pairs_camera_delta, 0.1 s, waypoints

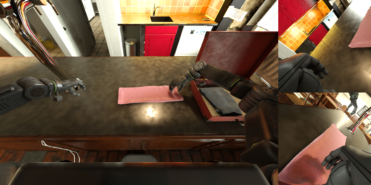R 258 -15 659, -4 62 78, -99 6 -10, 42, tips 12 12 105, 17 66 105, 3 67 105, -10 67 102, -23 69 92. L -341 -8 542, 7 48 88, -41 81 -41, 32, tips 13 -17 105, 17 -62 105, 3 -62 105, -10 -62 102, -23 -64 92. Base. Head 0 52. Camera 556, 0 -61 -79

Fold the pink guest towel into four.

R: position x=-7 y=+4 z=+9 rotation rx=+0.0 ry=+0.0 rz=+0.0 grip=+1 thumb thumb_x=+0 thumb_y=+0 thumb_z=+0 index index_x=+0 index_y=+1 index_z=+0 middle middle_x=+0 middle_y=+0 middle_z=+0 ring ring_x=+0 ring_y=+0 ring_z=+0 little little_x=+0 little_y=+0 little_z=-1 | L: position x=+0 y=+0 z=+0 rotation rx=-0.4 ry=-0.1 rz=-0.5 grip=+1 thumb thumb_x=+0 thumb_y=+1 thumb_z=+0 index index_x=+0 index_y=+0 index_z=+0 middle middle_x=+0 middle_y=+0 middle_z=+0 little little_x=+0 little_y=+0 little_z=+0 | base forward=+0 left=-1 turn_left=+0.0
